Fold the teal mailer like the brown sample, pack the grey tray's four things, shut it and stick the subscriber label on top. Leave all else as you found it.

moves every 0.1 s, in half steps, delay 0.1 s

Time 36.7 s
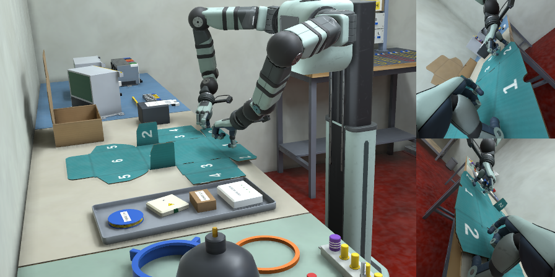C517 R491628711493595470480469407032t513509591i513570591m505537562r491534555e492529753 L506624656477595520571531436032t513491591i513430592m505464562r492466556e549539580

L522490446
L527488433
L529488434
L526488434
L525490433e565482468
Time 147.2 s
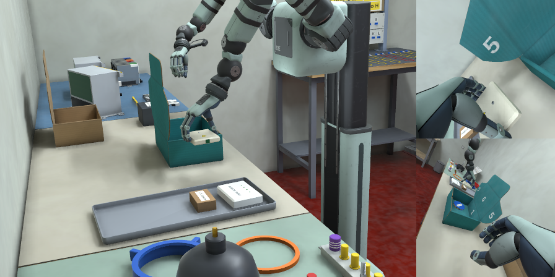C517 R472580743507595470465474410026t512520605i518559606m504558606r489559602e524493784 L491598604500600499592500539077t512510603i518420605m504420605r489420602e544489596

L492496606503510499500e456496572
L478502605501510498500t500486503e452504579
L468504604500510500500e453512581
L464506602500510500500
L464506602502510501500
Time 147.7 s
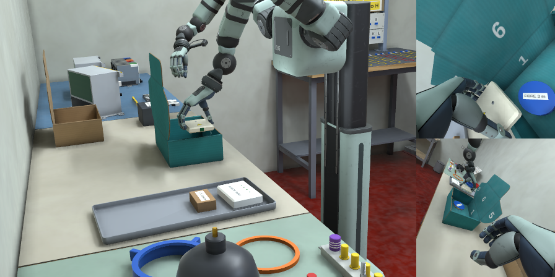C517 R471580743507595470465474410026t512520605i518559606m504558606r489559602e523492784 L485598631501600500595500531077t512510604i518420605m504420605r489420602e532490616

L473504579502508501500
L487502539
hold
hold
hold
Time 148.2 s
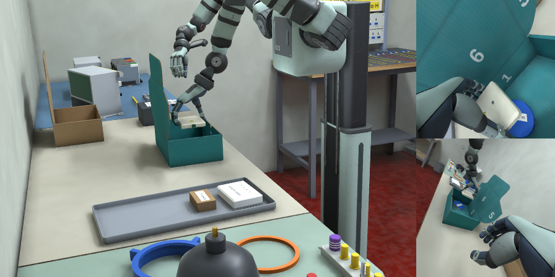C517 R472580743507595470465474410026t512520605i518559606m504558606r489559602e524492784 L481599642500600500596500528077t512510604i518420605m504420605r489420602e529492624

hold
L500524500
L498552499500502500500
L499568497
L502566497
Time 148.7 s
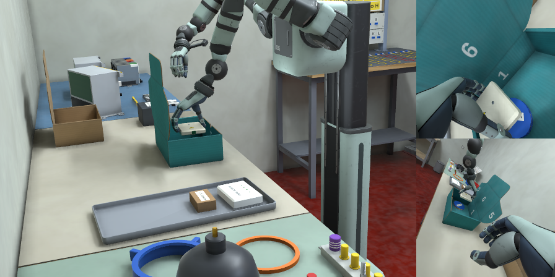C517 R472580743507595469465474410026t512520605i518559606m504558606r489559602e524492784 L480606642501600500596499527077t512510604i518420605m504420605r489420602e527496624

L504566498
L503562499
L503550499
L503534499t500490503i500505501m500506500
L503516499t500497501i500501500m500502500r500501500
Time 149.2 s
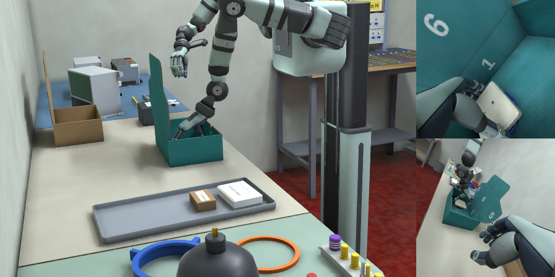C517 R472580743507595469465474410026t512520605i518559606m504558606r489559602e524492784 L480623642501600500596500527077t512510603i518420606m504420605r489420602e519511626

Lt499500500i500499500m500499500r500499500
Lt500499500
Lt500499500i500499500m500499500r500498500
Lt500501499i500499500m500499500
Lt500504498i500497500m500497500r500497500
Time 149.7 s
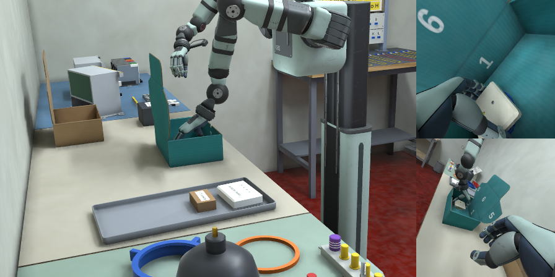C517 R472580743507595470465474410026t512520605i518559606m504558606r489559602e524492784 L480623642501600500596499527080t512511603i518418605m503419605r489418602e519512626

Lt498508495i500492498m500491500r500494500
Lt499508496i500489496m500487497r500487497
Lt501505497
Lt502501499
Lt501498501
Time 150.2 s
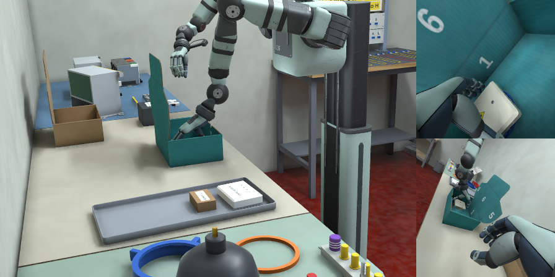C517 R472580743507595469465474410026t512520605i518559606m504558606r489559602e524492784 L480623642501600500596499527081t512520598i518406602m503405603r489406599e519512626

Lt502497502
Lt498497502
Lt500498501
hold
hold
hold
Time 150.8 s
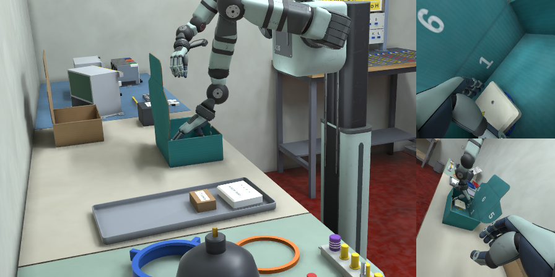C517 R472580743507595469465474410026t512520605i518559606m504558606r489559602e524492784 L480623642501600500596500527081t513516600i518406601m503405602r489405599e519512626

L503456499
L501414498t500499501i500502501m500502501r500501501
L502392497t500495503i500505503m500505503r500504503
L508400491t500492504i499508504m500508503r500508503
L517422463t500489503i499510503m500511502r500511502e546438457
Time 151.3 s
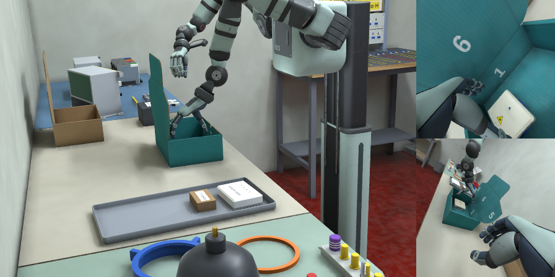C517 R472580743507595469465474410026t512520605i518559606m504558606r489559602e524492784 L481604641500600500596500527081t513513602i518409604m503409605r489408601e527495624

L526450432t500494502i500505502m500505501r500506501e543458435
L533476408i500503500m500504500r500504500e541476422
L536490403500500500500t500501500i500502500m500503500r500503500e539488416
L537498401e544498412
L535498400t500496500e551502412
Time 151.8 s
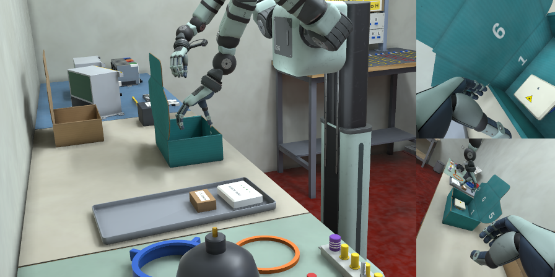C517 R471580743507595470465474410026t512520605i518559606m504558606r489559602e523492784 L488597619500600500596500527077t513507604i517418606m504417605r489417602e539489603

L529500399500498500500t500495501i500501500e556508415
L523500396t500499500e558512420
L516504393t500499500m500501500e557518426
L507506393t500495501i500503501m500502500e554522434
L501508394t500499500i501500500m500501500e544526447
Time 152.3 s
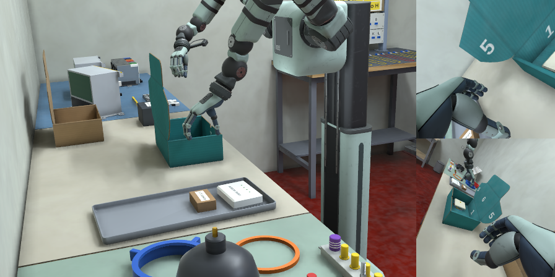C517 R472580743507595469465474410026t512520605i518559606m504558606r489559602e523493784 L493598593500600501596499528071t513503605i517419606m504419605r489418602e554492583

L498508395498498499500i500499500m500499500e537526457
L497508397
L497508397m500499500
L498508395
L498508395
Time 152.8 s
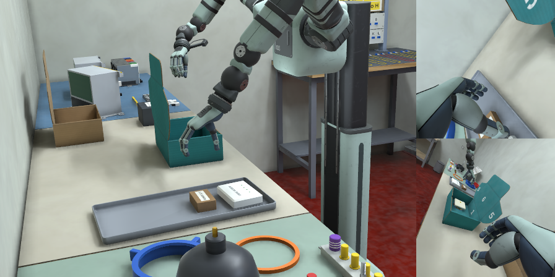C517 R472580743507595470465474410026t512520605i518559606m504558606r489559602e523493784 L492601565501600500596499528072t513503605i518418606m504418605r489418602e562499573

L497508397
L496506403
L498504439
hold
hold
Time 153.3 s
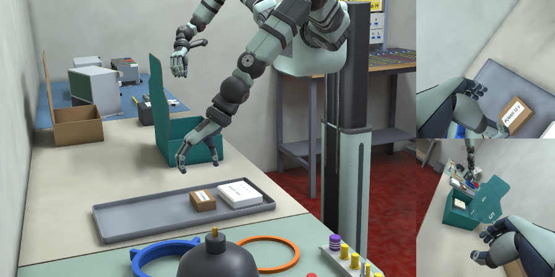C517 R472579742507595470465474410026t512520605i518559606m504558606r489559602e523492784 L491603546501600500596499528072t513503605i517418606m504418605r489418602e563505570

hold
L502498501
L502504501t500499500m500501500r500501500
L502534501500498500500
L502568504500496500500t500494501i500502500m500502500
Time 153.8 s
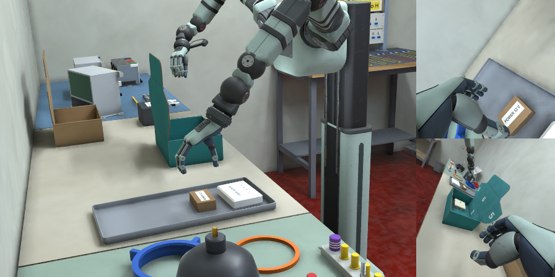C517 R472579743507595470465474410026t512520605i518559606m504558606r489559602e523492784 L491605547501600500596499529071t513502605i517418606m504419605r489418602e562506570

L504586505t500500499m500501500
L502584504t500497500i500501500m500501500
L503566502t500502499
L502544501501500503500
L502520501
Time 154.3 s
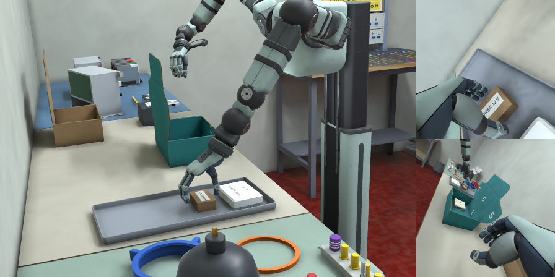C517 R472580743507595470465474410026t512520605i518559606m504558606r489559602e523492784 L492624547501600500595499530068t513501604i517419606m504420605r489418602e555519568

hold
L502498501t500501500
hold
Lt500497500m500502500r500502500
Lt500494500i500503500m500505500r500505500
hold
Lt500494500i500503500m500505500r500505500
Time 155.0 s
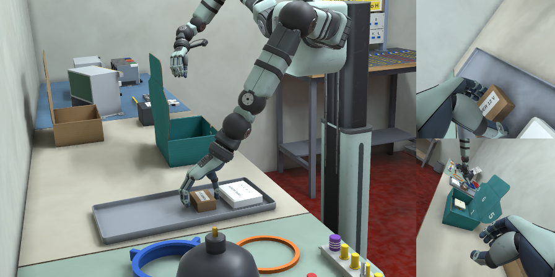C517 R472579743507595470465474410026t512520605i518559606m504558606r489559602e523492784 L492625547500600500595500530064t513498604i517421606m504423605r489421602e555520568

Lt500494500i500503500m500505500r500505500
Lt500494500i500503500m500505500r500505500
Lt500495500i500503500m500505500r500505500
Lt500495500i500503500m500505500r500505500
Lt500495500i500503500m500505500r500505500
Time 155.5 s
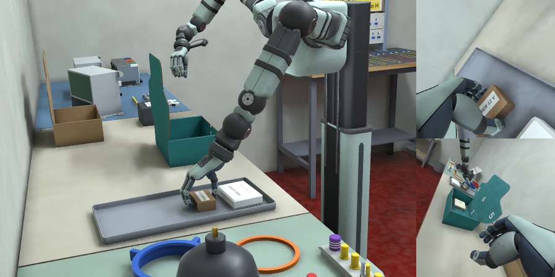C517 R472579743507595470465474410026t512520605i518559606m504558606r489559602e523492784 L492625547500600500595500530051t513491604i517425606m504430605r489429602e555520568

Li500503500m500505500r500505500
Lt500501500i500503500m499500500r500505500
Li500503500m500499500r500501500
Li500504500r500499500
hold
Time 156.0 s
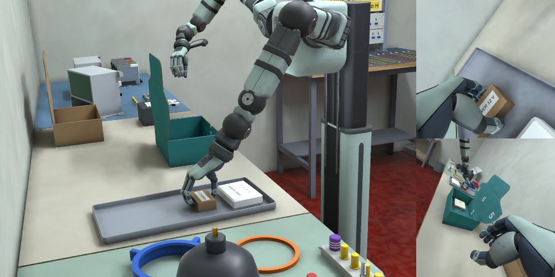C517 R472580743507595470465474410026t512520605i518559606m504558606r489559602e523492784 L492625547500600500595500530048t513491604i517429606m503432606r489433602e555520568

Li500504500
Li500505500
Lt500498500i500501500m500501500
Lt500492499i500502499m500502499r500501500
Lt500486499i500504499m500504499r500502500
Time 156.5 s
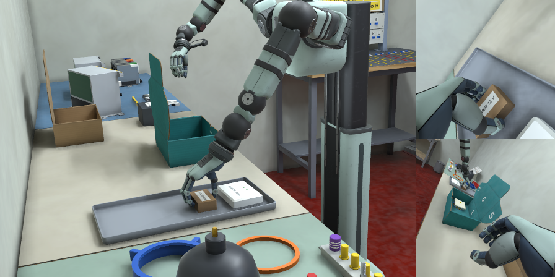C517 R472579743507595470465474410026t512520605i518559606m504558606r489559602e523492784 L492625547500600500595500530047t513491604i517433606m504431605r489432602e555520568

Lt500486499i500506499
L502496501t500487498i500508499m500505499
L502486501i500509499r500502500
L502470501
L503438511e521456500
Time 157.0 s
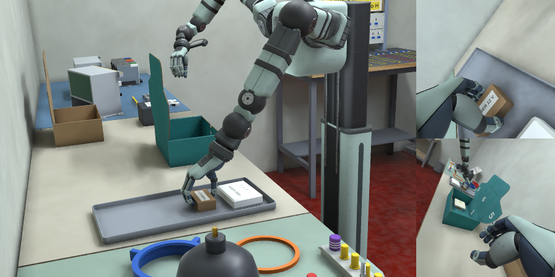C517 R472580743507595470465474410026t512520605i518559606m504558606r489559602e523492784 L492623547500600500595500530043t513488604i517433605m503433605r489433602e556518568

L505414528e529436505
L504422560e522434513
L508448590e504446521
L507466608498502499500e492454526
L505472611e484462528
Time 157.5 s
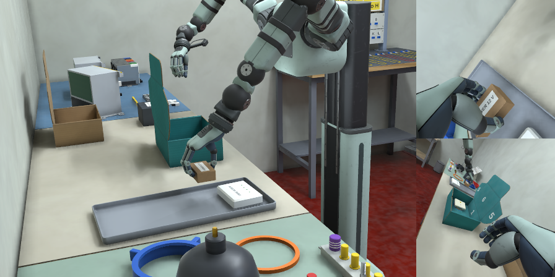C517 R472579743507595470465474410026t512520605i518559606m504558606r489559602e524493784 L492607561500600500595500530043t513489604i517433605m503433605r489433602e560503572

L505474611
L508472611
L508474611500502500500
L505474611
L500478611503502499500
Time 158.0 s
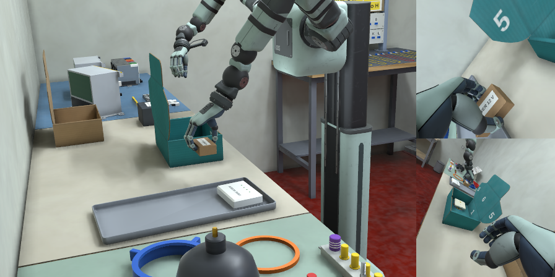C517 R472580743507595470465474410026t512520605i518559606m504558606r489559602e523492784 L493601588500600499596500529043t513489604i517433605m503433605r489433602e555495580

L493482612
L484490611501502498500
L475498610500502500500
L467502608
L464506606
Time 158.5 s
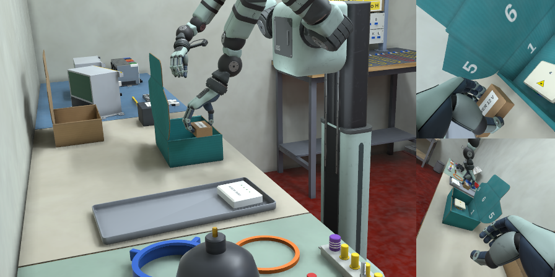C517 R472580743507595470465474410026t512520605i518559606m504558606r489559602e523492784 L489598620501600500596500527043t513489604i517433605m503433605r489433602e537489606

L462506605
L466506598502502501500t501487499m500504500r501502499
L480502562
hold
hold
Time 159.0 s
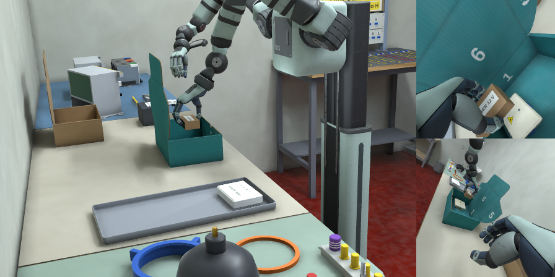C517 R471580743507595469465474410026t512520605i518559606m504558606r489559602e524492784 L480599642500600500596500527043t513489604i518433605m503433605r490433602e529492623

hold
hold
hold
L500528500e482528499
L501560498e467554502
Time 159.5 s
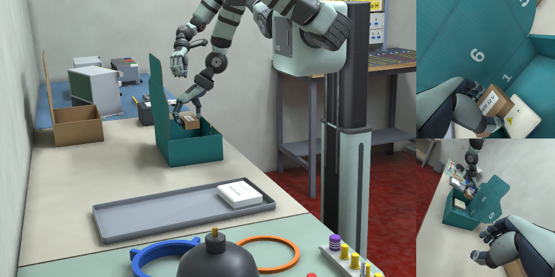C517 R472580743507595469465474410026t512520605i518559606m504558606r489559602e523492784 L480599642500600500596500527043t514489605i518433605m503433605r490433602e528494623

L504578498
L503574499
L503556499
L504534500t500490499i500506500m500503500r500501500
L504514500t500497500i500502500m500501500
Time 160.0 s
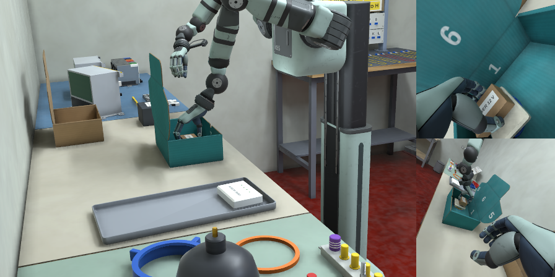C517 R471580743507595470465474410026t512520605i518559606m504558606r489559602e524492784 L480617642500600500596500527043t514489605i518433605m503433605r490433602e521507624

L503504499t500501500i500499500m500499500r500499500
hold
Lt500501500i500499500m500499500r500499500
Li500499500m500499500r500498500
Lt500503500i500497500m500497500r500497500
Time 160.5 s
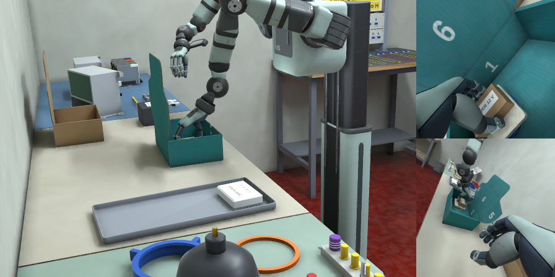C517 R472580743507595470465474410026t512520605i518559606m504558606r489559602e523492784 L480618642500600500596500527047t513491605i518431605m503432605r490432602e521508625

Lt500507500i500494500m500493500r500493500
Lt500509500i500491500m500491500r500491500
Lt499507500i500493500
Lt499503500r500495500
hold
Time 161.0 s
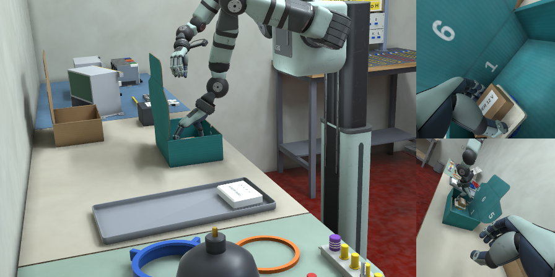C517 R472580743507595469465474410026t512520605i518559606m504558606r489559602e523492784 L480618642500600500596500527064t513499605i518422605m503423606r490423602e521508625

hold
hold
L501454498t500504500i500496500m500496500r500496500
L503412495t500507500i500493500m500492500r500493500
L508396482t500510499i500493500m500489500r500492500
L518412464t500511497i500490497m500489498r500491499
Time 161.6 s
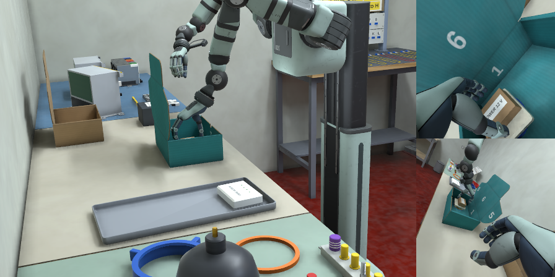C517 R471580743507595469465474410026t512520605i518559606m504558606r489559602e523492784 L480607641500600500596500527075t512505605i518416605m503417606r490417602e527496622

L526446434500498500500t500511495i500489495m500489496r500488497
L533478411500496500500t500509496i500491495m500492496r500490496
L536496398499496497500i500493496e538494414
L537498397500496500500i500495497
L540500396500496500500i500496497
